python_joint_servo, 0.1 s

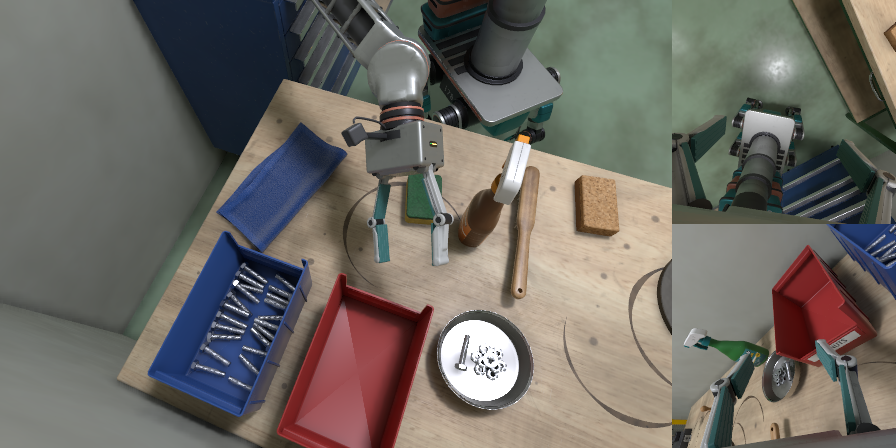R joints 14 89 -18 97 46 -39 -65, 645 -724 162, 85 -33 -41, -52 -55 -65, 88. L joints 116 6 -85 92 -105 118 -131, 417 -39 251, 0 0 -100, 0 -100 0, 144. Torso joints 293. Camera 782 -880 709, -37 13 -92, 40 91 -3
right.servo_j([0.241, 1.555, -0.313, 1.701, 0.797, -0.682, -1.126])
right.gripper.move(0.088)
left.servo_j([2.023, 0.099, -1.479, 1.612, -1.830, 2.066, -2.281])
left.gripper.move(0.144)
torso.move(0.293)

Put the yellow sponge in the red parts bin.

right.servo_j([0.162, 1.773, -0.382, 1.917, 0.962, -0.799, -1.212])
left.servo_j([2.023, 0.099, -1.479, 1.613, -1.830, 2.066, -2.280])
